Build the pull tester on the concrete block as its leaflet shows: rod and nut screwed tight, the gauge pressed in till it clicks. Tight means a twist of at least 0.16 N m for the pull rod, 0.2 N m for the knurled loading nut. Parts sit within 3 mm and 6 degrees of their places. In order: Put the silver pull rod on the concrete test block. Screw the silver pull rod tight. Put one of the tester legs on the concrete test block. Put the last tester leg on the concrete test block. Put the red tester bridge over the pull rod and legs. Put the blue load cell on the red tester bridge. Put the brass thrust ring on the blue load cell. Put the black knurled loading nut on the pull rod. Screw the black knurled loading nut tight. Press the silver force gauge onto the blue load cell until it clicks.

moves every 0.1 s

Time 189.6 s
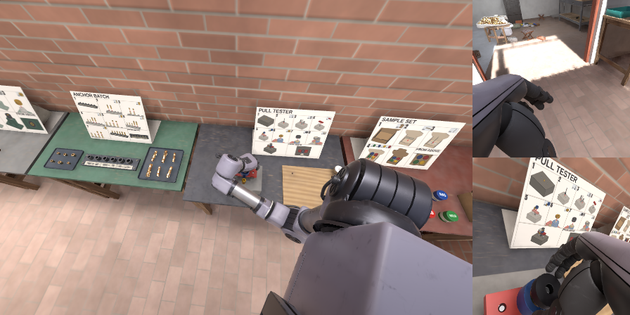C563 R509692334500600499575500566055t515512624i524582626m505583626r486581622l465581610e551655265 L443693173451586515517493598096t515512623i526395624m505394625r484394622l460398603e531640136 E441563

R505483499501501500500m500500499
R509480504503502499500t500498500i500501500m500500499r500502500l500501500
R517476513507504498500t500495500i500504500m500504500r500505500l499504500
R526474522511506498500t500493500i501507500m500507500r499507500l499506500
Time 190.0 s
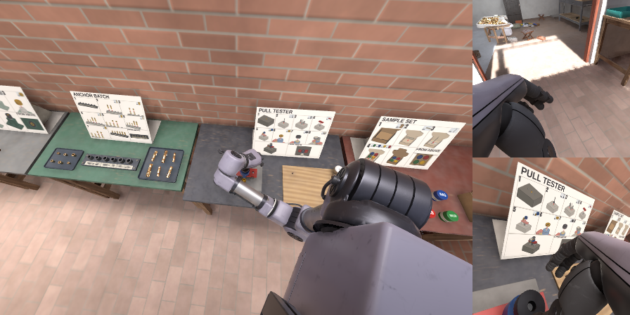C563 R514683338502600506577495563061t515509624i524585626m505585625r486585622l464586610e553655267 L443693173451586515517493598096t515512623i526395624m505394625r484394622l460398603e531640136 E441563

R534471532515506498500
R537470537518506499500i500503500m500503500l500502499
R540473539518505499500
R542480536516504499500
